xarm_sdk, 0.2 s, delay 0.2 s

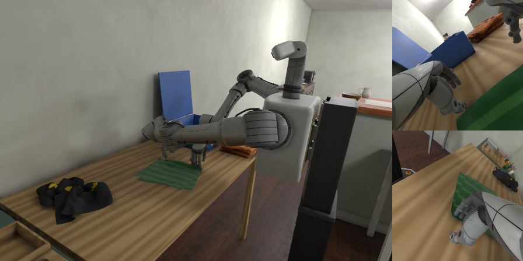R 491 -189 813, 0 -20 -98, 1 98 -20, 45, tips 14 20 134, 25 81 136, 6 81 135, -11 82 131. L 705 -183 813, -1 -24 -97, 1 97 -24, 44, tips 14 -21 134, 24 -81 136, 6 -81 135, -11 -82 131. Base. Camera -95 1010 1426, 44 -84 -31, -87 -49 7
right.set_servo_cartesian([490.6, -189.4, 813.3, -168.4, -0.1, 179.5])
right.set_gripper_position(367)
right.move_thumb(13.6, 20.3, 133.9)
right.move_index(24.9, 81.1, 135.7)
right.move_middle(6.5, 81.4, 135.2)
right.move_ring(-11.3, 81.8, 131.2)
left.set_servo_cartesian([705.3, -183.0, 813.1, -166.0, -0.3, 179.1])
left.set_gripper_position(362)
left.move_thumb(13.7, -20.7, 133.9)
left.move_index(24.4, -81.1, 135.6)
left.move_middle(6.3, -81.0, 135.1)
left.move_ring(-11.4, -81.8, 131.2)
base.move(0.0, 0.0, 0.0)

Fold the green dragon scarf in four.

right.set_servo_cartesian([490.8, -191.4, 817.5, -168.3, 0.1, 179.3])
right.set_gripper_position(372)
right.move_thumb(13.7, 19.3, 133.9)
right.move_index(24.9, 82.0, 135.7)
right.move_middle(6.5, 82.3, 135.2)
right.move_ring(-11.3, 82.8, 131.2)
left.set_servo_cartesian([705.3, -183.9, 817.6, -165.8, 0.0, 179.6])
left.set_gripper_position(365)
left.move_thumb(13.8, -19.7, 133.9)
left.move_index(24.5, -81.0, 135.6)
left.move_middle(6.0, -81.4, 135.8)
base.move(0.0, 0.2, 0.0)
